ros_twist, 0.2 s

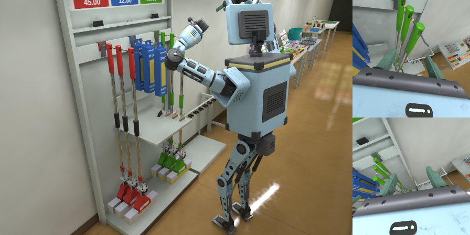R 486 -188 803, 87 6 -49, 6 -100 -1, 76. L 476 130 631, 82 -26 -50, -25 -96 10, 76. Base. Camera -865 1325 961, 69 -56 -46, -63 -78 0

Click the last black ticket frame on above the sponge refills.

right_twist: {linear: {x: 0.000, y: 0.000, z: 0.000}, angular: {x: 0.00, y: 0.00, z: 0.00}}
right_gripper: {position: 0.076}
left_twist: {linear: {x: -0.012, y: -0.043, z: -0.225}, angular: {x: -0.11, y: 0.15, z: -0.02}}
left_gripper: {position: 0.076}
cmd_vel: {linear: {x: 0.000, y: 0.000}, angular: {z: 0.00}}
